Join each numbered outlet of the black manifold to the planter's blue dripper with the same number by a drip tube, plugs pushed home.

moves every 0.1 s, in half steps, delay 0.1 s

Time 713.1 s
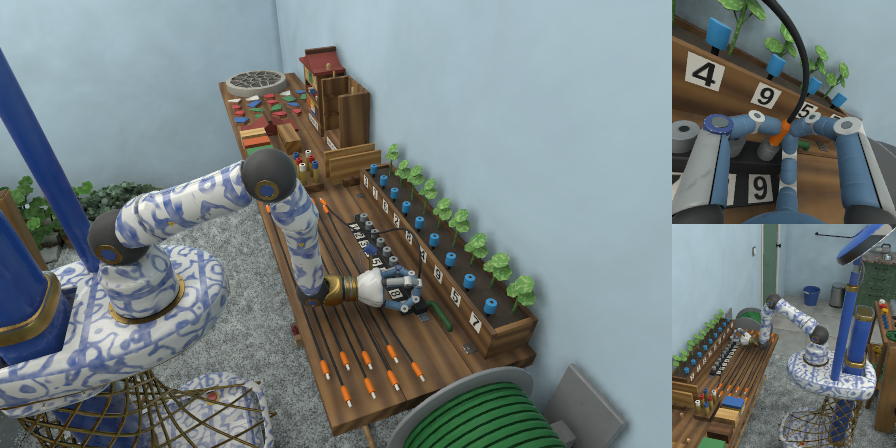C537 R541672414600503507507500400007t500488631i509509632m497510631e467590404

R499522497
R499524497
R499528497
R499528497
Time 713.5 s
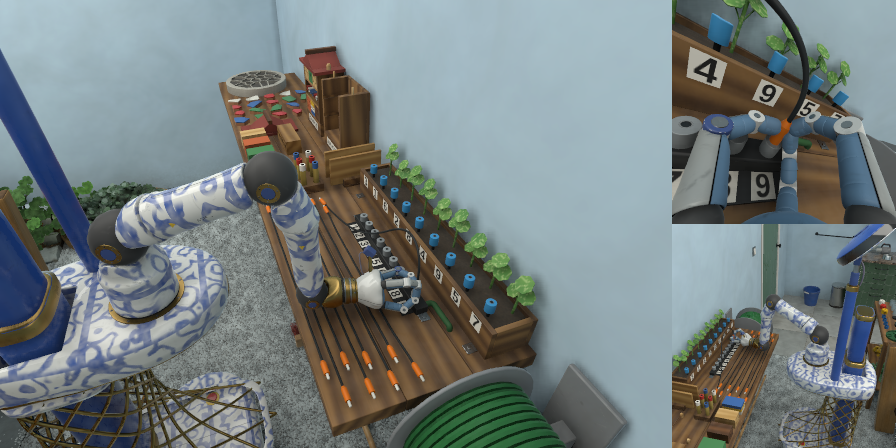C537 R541673414600502507507500400007t500488631i509509632m498509631e467592404

hold
hold
R501512498
R501498498
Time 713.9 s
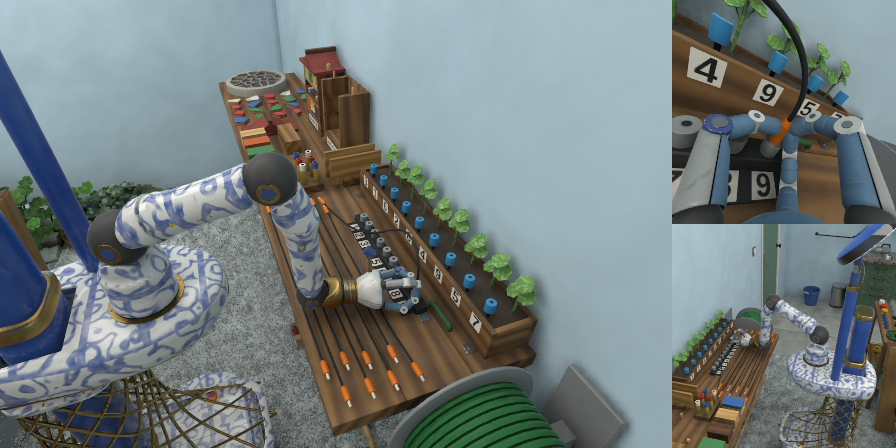C537 R541673414600502507507500400007t500488631i509509632m498509631e467592404

R501496498
hold
hold
hold
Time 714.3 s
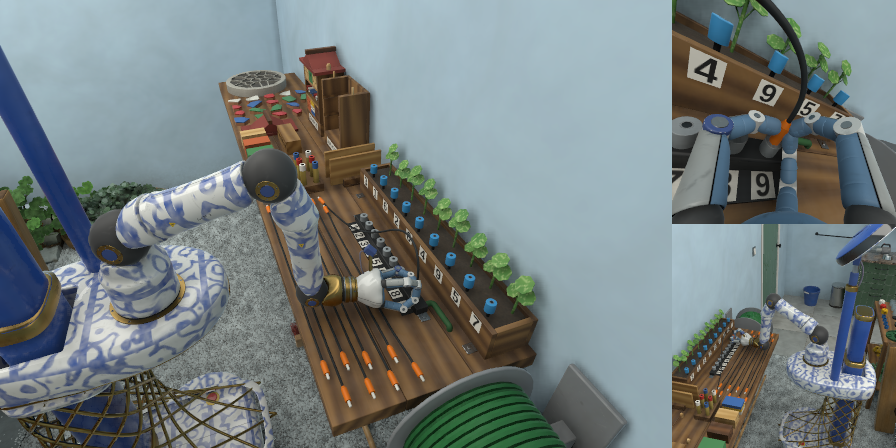C537 R541673414600504507507500400006t500488631i508509632m497509631e466590404

R501496498
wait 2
R501498498t500522482i475482471m520483472
Rt500511492i487489486m510490487
Rt500497499i502498498m494500498
Rt500492501i509502501m488504501
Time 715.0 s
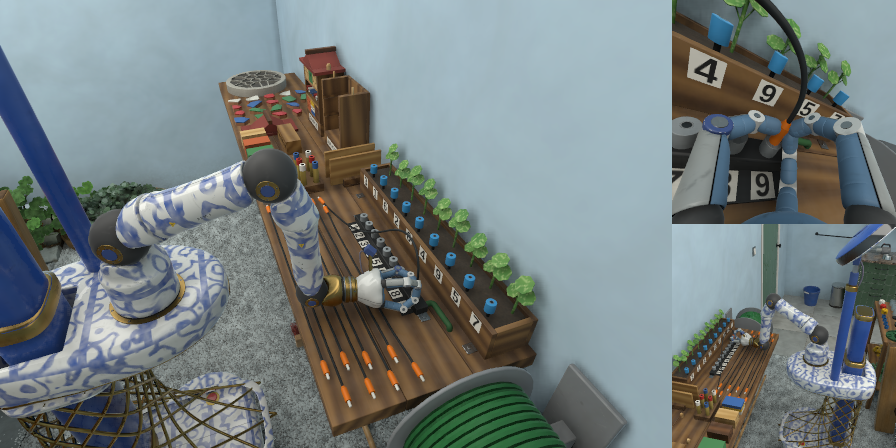C537 R541673414600504507507500400007t500488631i508509632m497510631e467591404

R501500498t500492502i510502501m486504502
Rt500493502i511502502m486503503
Rt500497501i504500501m492500502
Rt500500499m492499502
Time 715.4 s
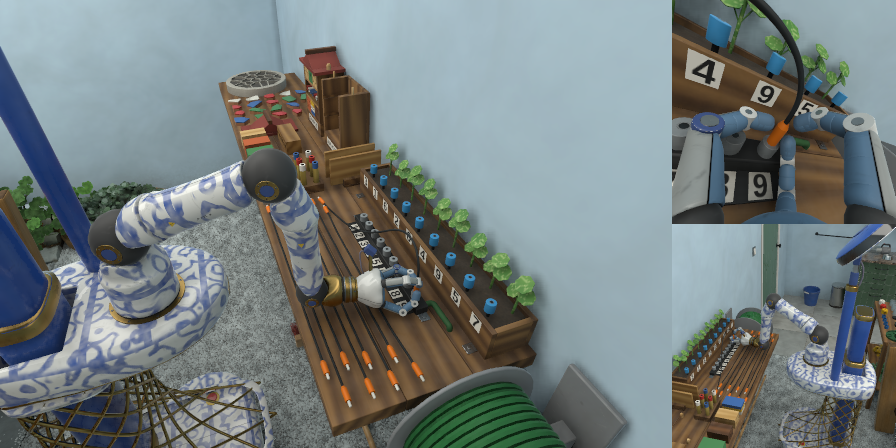C537 R541672414600503507507500400024t500479633i518510633m487512631e466590403

R488502501t500501500m492499503
R473498500i499500500m491499503
R453494500m492498503
R438490504499500502500m498499501
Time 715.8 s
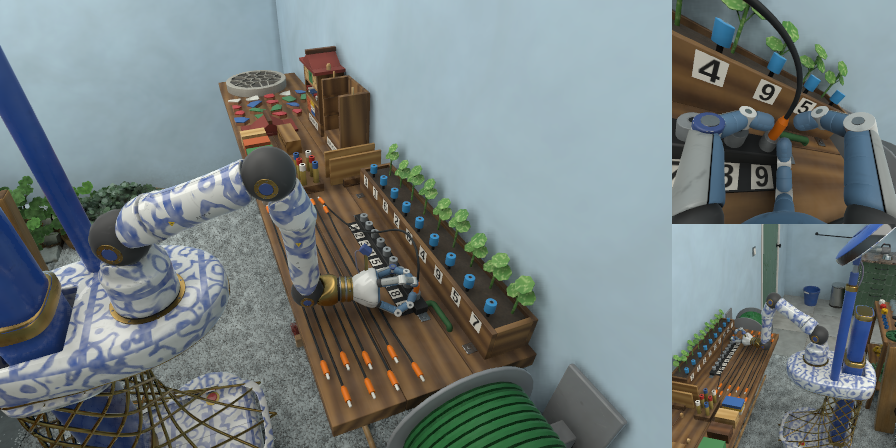C537 R537672414600504507507500400027t500479633i518510633m480511633e466589403

R430486513497504521500m503499499
R430482526496506540500
R431478542496506554500m504500499
R436478556498504559500
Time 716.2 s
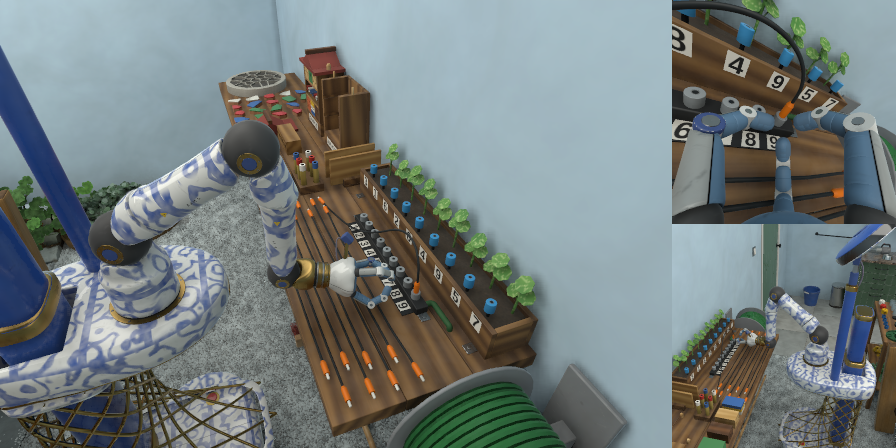C537 R523669417597522504504499400025t500479633i518510633m481510633e460578405

R442476574503504559500
R447472588509504560500
R451470603515504556500
R449468615521506552500
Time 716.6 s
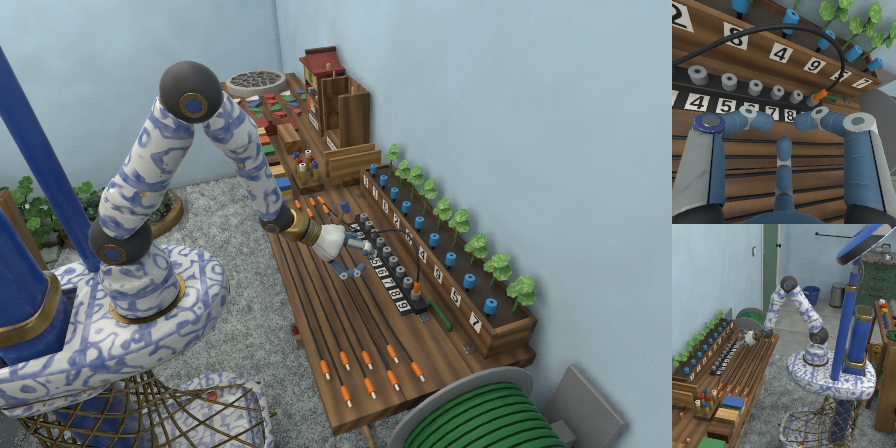C537 R511665432580559502501503400024t500479633i518510633m483510633e438555411

R448468622528512542500
R449470624534518532500
R454476624534528521500
R456482625532536517500
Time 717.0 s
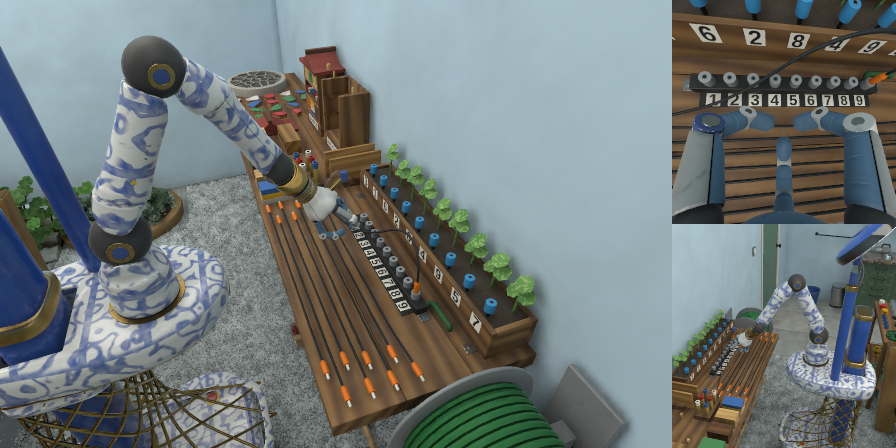C537 R500660457563577509487522403024t500479633i518510633m483510633e423547419

R457490626527542517500
R460494625522546519500
R464498622517548526500
R464502620513546533500
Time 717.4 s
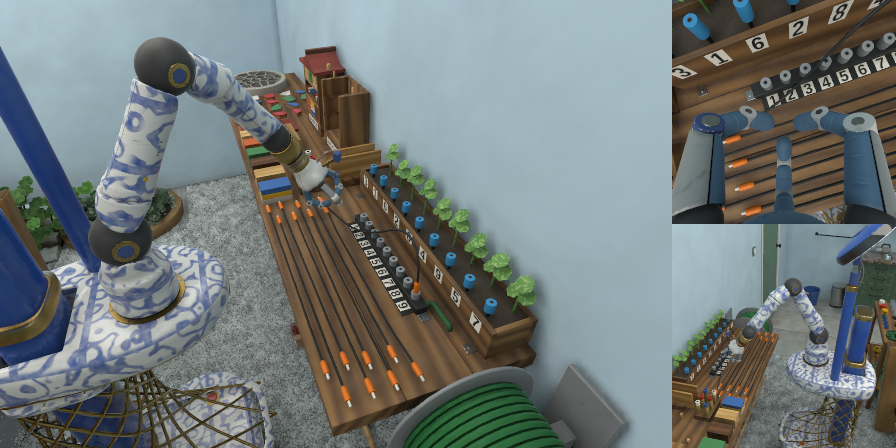C537 R491658484555583505455534417024t500479633i518510633m483510633e423550429

R468502613512542539500
R471504606512538544500
R472508600512532548500
R476520593512526550500
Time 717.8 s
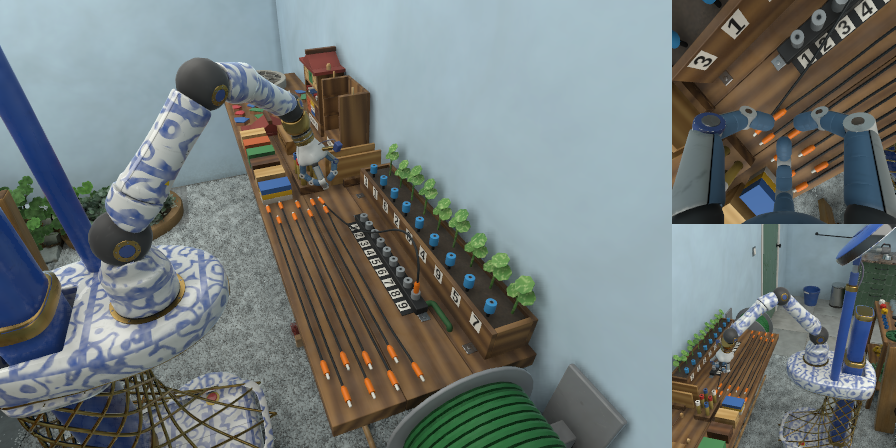C537 R484659507529596499425522438024t500479633i518510633m483510633e434562440

R483538578511522545500e568598535
R488554561511518536500e565600522
R494560535508512521500e551582509
R498558517e531554504
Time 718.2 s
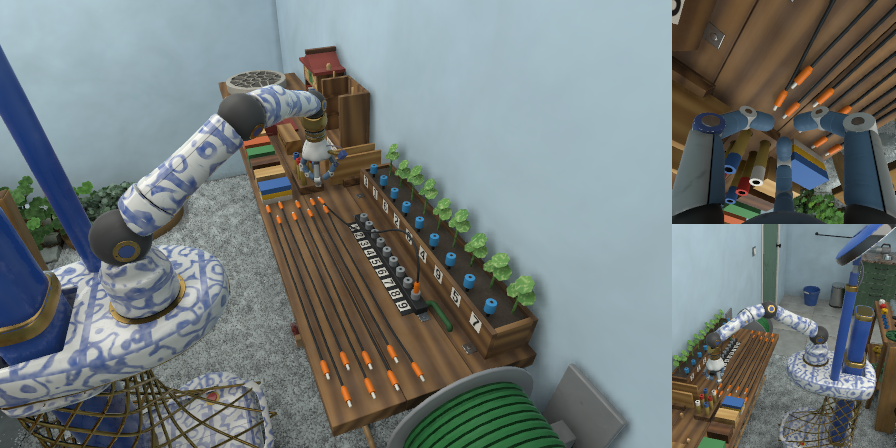C537 R479667523499600503413501451024t500479633i518510633m483510633e447581448

R500546504e514526502
R502534501
R501518498
hold
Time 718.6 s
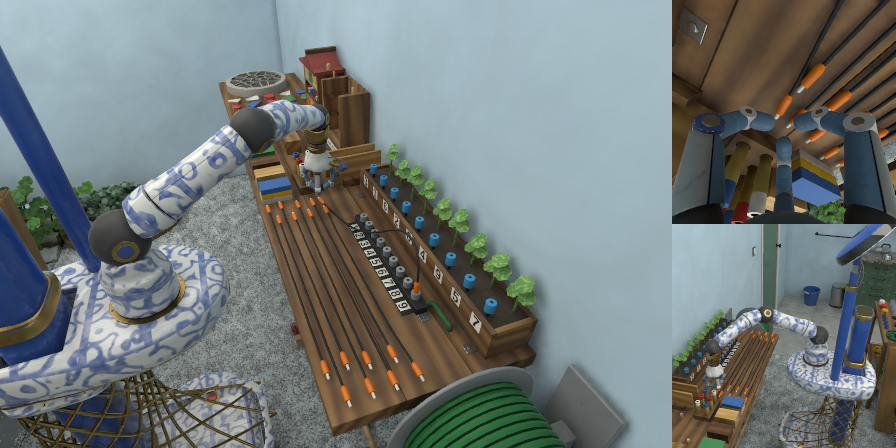C537 R478676524498600504412500452024t500479633i518510633m483510633e451589449

R501500498
hold
R500502500501500503500
R498508504503498512500
R497516507505498522500
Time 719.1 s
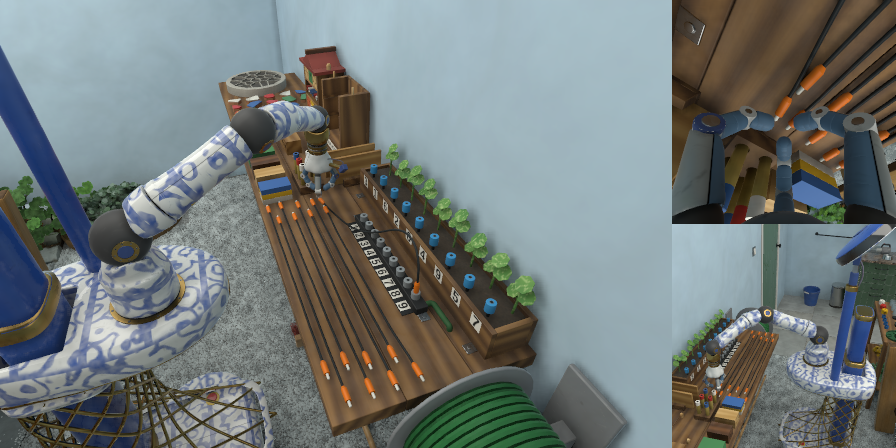C537 R478677524498600504412500452024t500479633i518510633m483510633e452590449

R497522507505498527500e528562498
R496522505504498529500
R498524504506500525500
R498524504504500520500
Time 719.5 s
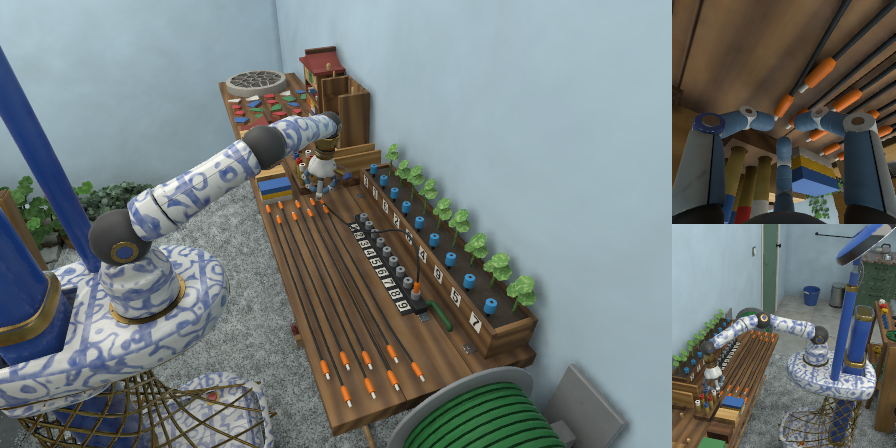C537 R477680525480598507415486450024t500479633i518510633m483510633e456601449

R500522500e508538502
R498516499500500504500e508526497
R500510500
R504504502
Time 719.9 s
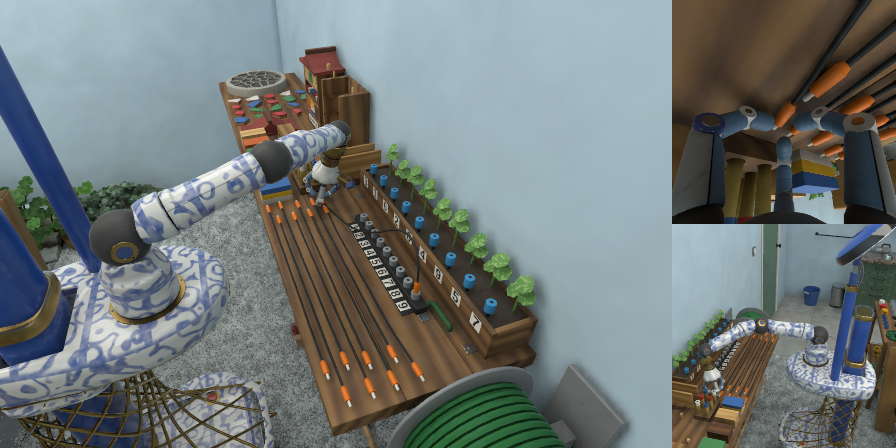C537 R476685526471595509416479450024t500479633i518510633m483510633e458609450

R512502508501508498500
R523500513501516498500
R525500512500518500500
R521500512500518500500
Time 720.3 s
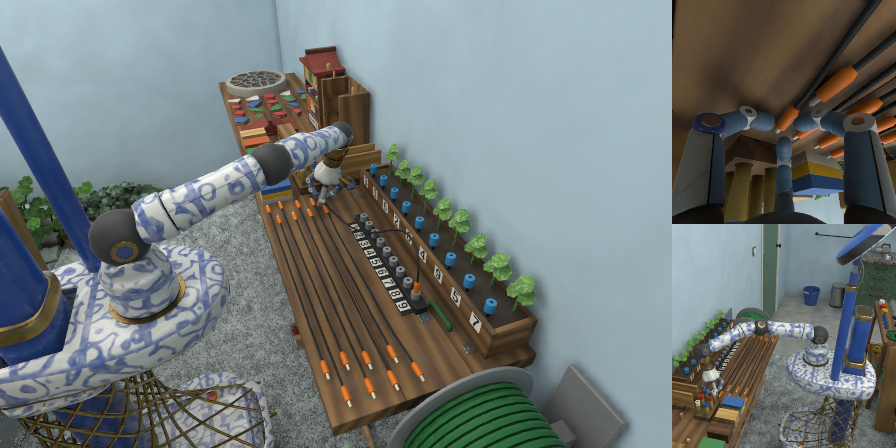C537 R479685527472595511413479454024t500479633i518510633m483510633e457611451

R520498510500520500500
R521498508500520500500
R521502508500520500500
R522502506500520500500
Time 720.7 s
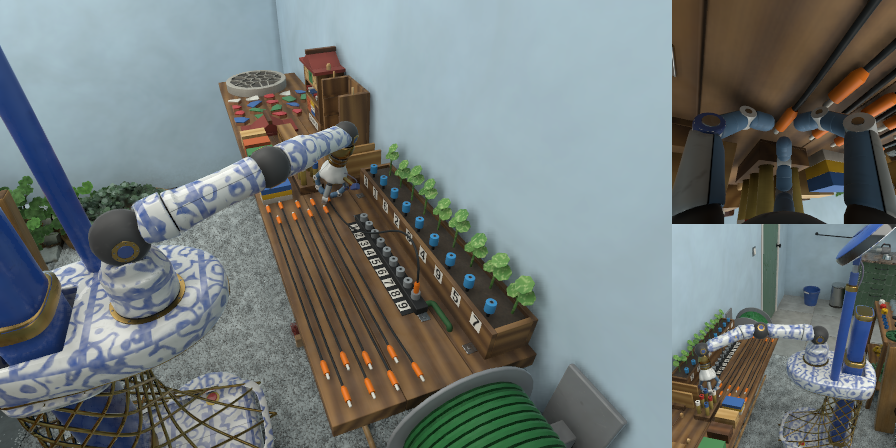C537 R484685530473595514408479467024t500479633i518510633m483510633e456614454

R522500504501520498500
R521500503499516497500
R512500494493508488500e504490495
R502502486486502478500
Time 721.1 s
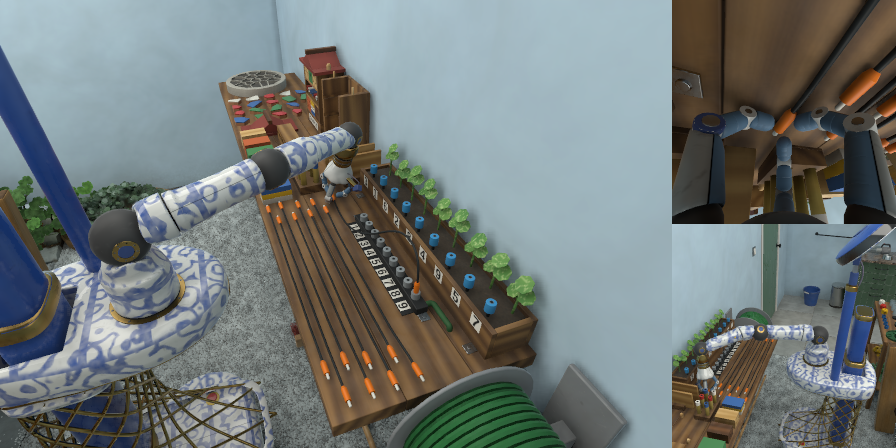C537 R488686531476595518404479480024t500479633i518510633m483510633e455616455

R499502479483498472500
R500504482483498474500
R501504489488498483500
hold
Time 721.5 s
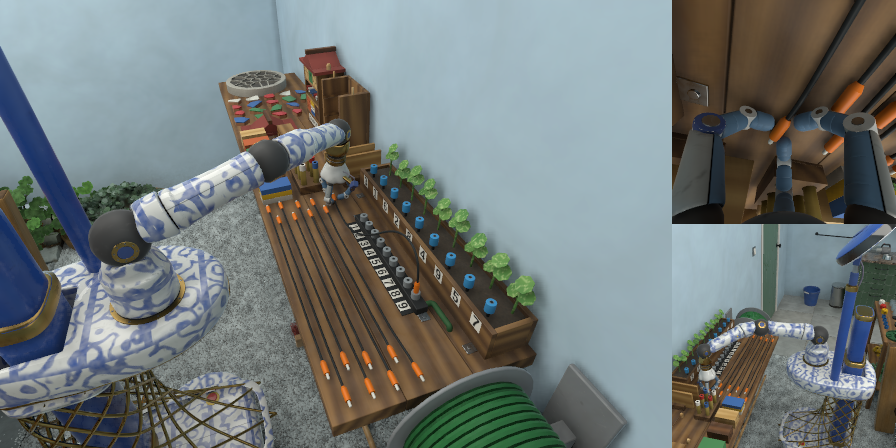C537 R489687527493599507402494482024t500479633i518510633m483510633e456609453

R500498500
hold
hold
hold
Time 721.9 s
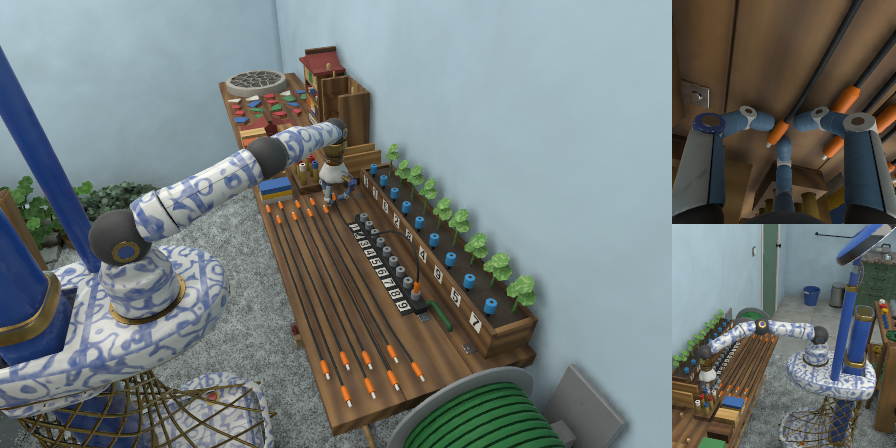C537 R489687527496600505402497481024t500479633i518510633m483510633e455608453

R499496502
R499492502
R496492505
R496496505
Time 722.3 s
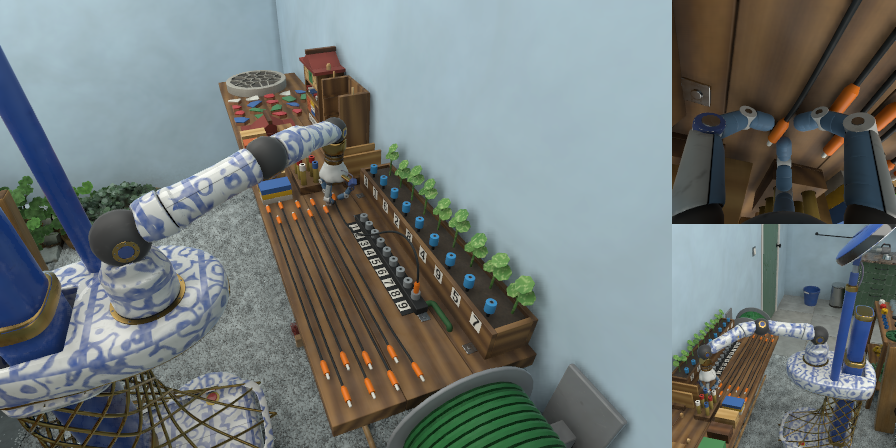C537 R489686527496600505402497481024t500479633i518510633m483510633e455608453

hold
R499500502
hold
hold
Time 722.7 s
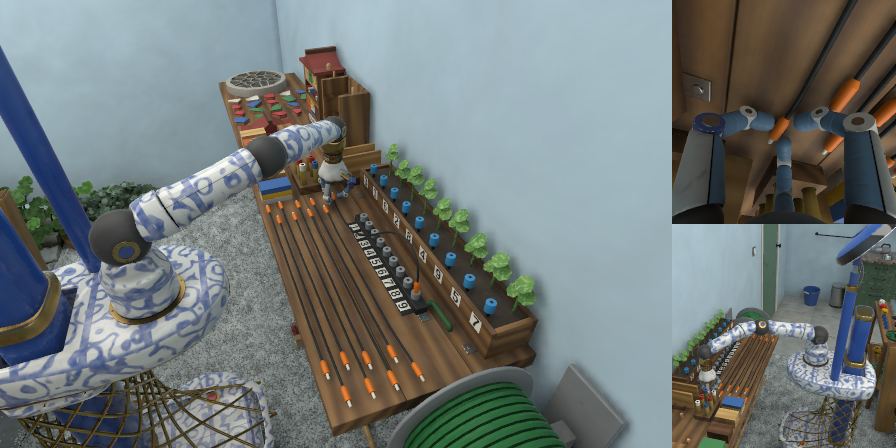C537 R489686528496600505402497481024t500479633i518510633m483510633e455608454

hold
hold
R498502499
R497502501
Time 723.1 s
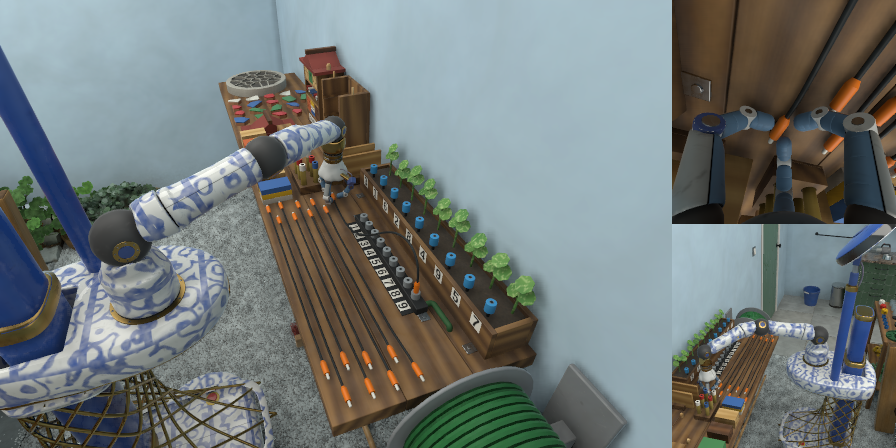C537 R489686528496600505402496481024t500479633i518510633m483510633e455608454

R496502503
R499502502
R500502500
R500502500
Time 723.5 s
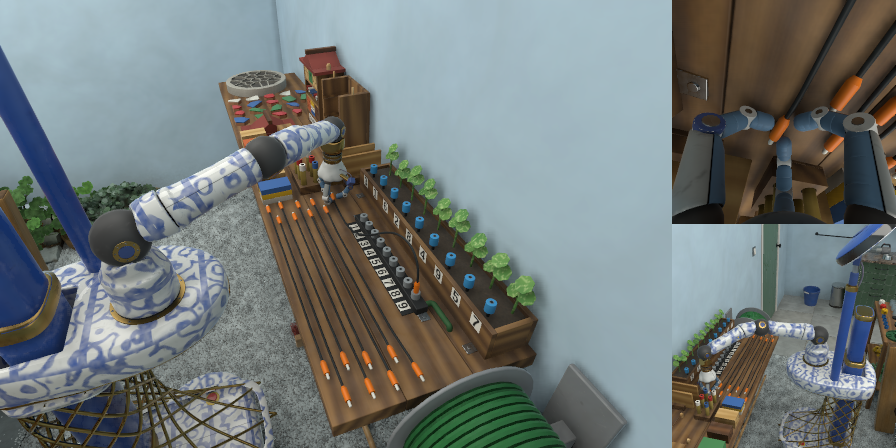C537 R488686528496600505402496481024t500479633i518510633m483510633e454608454

Rt500505500i496497500m504497500
hold
Rt500505500i495497500m505497500
Rt500502500i495497500m505497500
